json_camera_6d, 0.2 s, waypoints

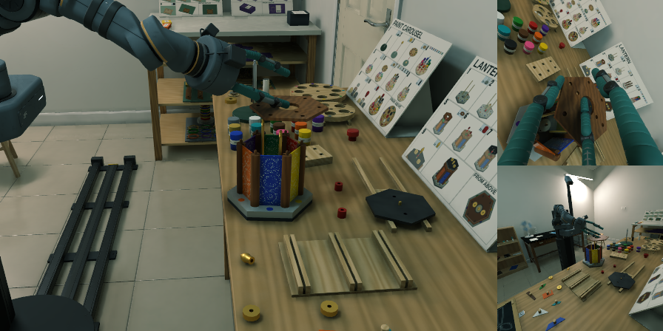R 58 -157 1035, 75 17 64, 35 -92 -17, 64. Base. Camera 1360, 0 -90 -43
{"arm": {"position": [0.058, -0.157, 1.035], "rotation": [-0.555, -0.353, 0.753, 0.354, -0.920, -0.170], "gripper": 0.064}, "base": [0.000, 0.000, 0.000]}

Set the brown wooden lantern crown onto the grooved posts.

{"arm": {"position": [0.031, -0.147, 1.024], "rotation": [-0.612, -0.340, 0.714, 0.344, -0.927, -0.147], "gripper": 0.056}, "base": [0.000, 0.000, 0.000]}
